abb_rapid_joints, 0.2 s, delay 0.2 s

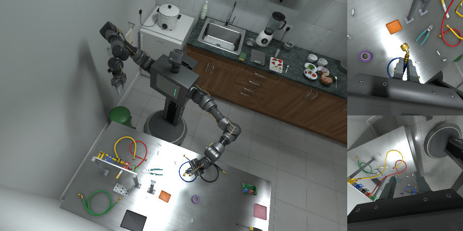R joints 154 36 -115 115 -62 44 77, 436 -198 455, 18 24 -95, -97 -14 -22, 50. L joints 115 66 -107 84 -72 19 83, 567 500 239, 33 -29 -90, -51 -86 9, 10. Torso joints 733. Base. Camera 971 449 1575, -46 -19 -87, -56 82 12
T_ROB_R: MoveAbsJ [154.2,36.3,-115.3,115.0,-62.4,44.2,76.8], vmax, fine, tool0;
T_ROB_R: g_MoveTo 50.3;
T_ROB_L: MoveAbsJ [114.7,66.4,-107.1,84.3,-72.2,18.9,82.5], vmax, fine, tool0;
T_ROB_L: g_MoveTo 10.3;
Set_torso [732.9];
Set_base [0.0,0.0,0.0];

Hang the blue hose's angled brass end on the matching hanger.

T_ROB_R: MoveAbsJ [154.3,36.3,-115.3,115.0,-62.5,44.2,76.8], vmax, fine, tool0;
T_ROB_L: MoveAbsJ [128.0,75.1,-101.2,93.8,-74.1,23.5,93.0], vmax, fine, tool0;
T_ROB_L: g_MoveTo 0.2;
